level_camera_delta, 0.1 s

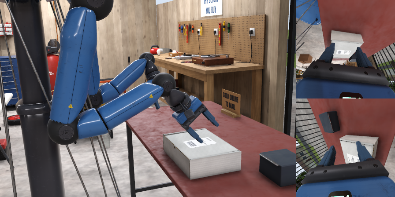R 178 344 984, 62 76 18, -73 64 -22, 66. L 60 341 1371, 33 86 -38, 91 -18 37, 66. Base. Camera 527, -1 22 97, 100 5 0

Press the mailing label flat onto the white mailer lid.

done
